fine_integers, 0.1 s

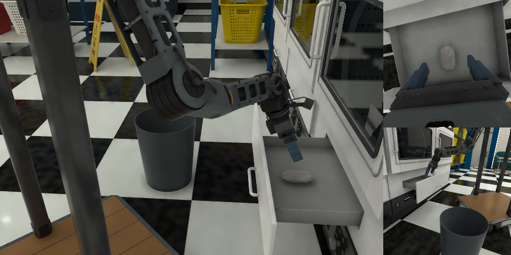R 733 -251 453, 32 -31 -90, -71 -71 -1, 94. Camera -76 -755 1030, 55 68 -49, 77 -64 -2
73303,-25135,45319,26823,-11139,6353,9400

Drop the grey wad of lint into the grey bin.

74365,-26265,42940,26713,-11237,6417,9400
